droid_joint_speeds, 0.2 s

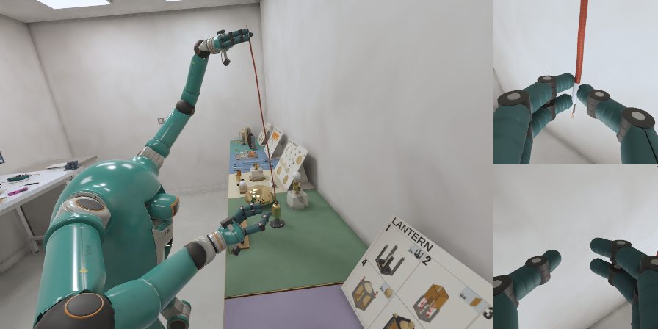R joints 67 78 -82 136 -51 -54 33, 494 -134 292, 85 50 18, -51 86 -1, 28, tips 0 -23 146, 12 22 146, -12 22 146. L joints 141 74 -67 71 -69 49 89, 513 160 844, 78 -63 1, 62 77 16, 1, tips 0 9 147, 12 -9 148, -12 -10 147. Torso joints 473. Base. Camera 453 -738 643, 1 95 -30, 99 -5 -10

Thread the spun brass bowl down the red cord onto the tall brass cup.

[0.13, 0.17, -0.21, 0.05, 0.03, -0.25, 0.09, 0.78, 0.000, 0.000, 0.000, 0.000, 0.000, 0.000, 0.000, 0.000, 0.000, 0.05, 0.00, 0.01, -0.02, -0.01, 0.03, 0.01, 1.00, 0.000, 0.000, 0.000, 0.000, 0.000, 0.000, 0.000, 0.000, 0.000, -0.007, 0.000, 0.000, 0.00]
